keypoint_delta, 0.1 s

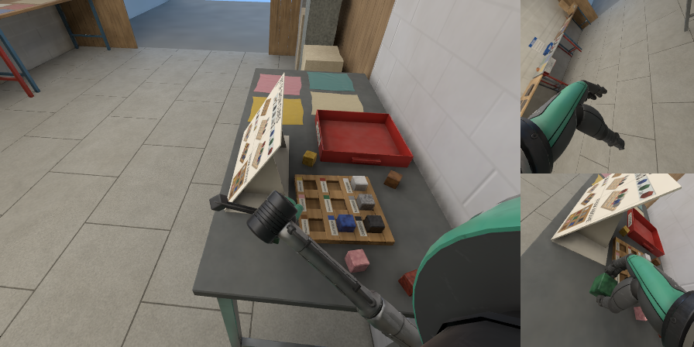R 40 499 327, 0 100 0, 30 0 95, 34, tips 15 21 124, 24 70 125, 7 70 126, -10 42 56, -22 42 51. L -578 241 106, 0 100 0, 42 0 -91, 96, tips 15 12 123, 21 -106 124, 4 -106 125, -13 -107 122, -28 -104 102. Base. Head -25 42. Camera 593, 1 69 72, 100 -1 0

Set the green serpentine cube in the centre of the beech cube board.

R542494502508501514496500486t503529491i499486496m499485495r500500500l500500500 L500500500 B500500500
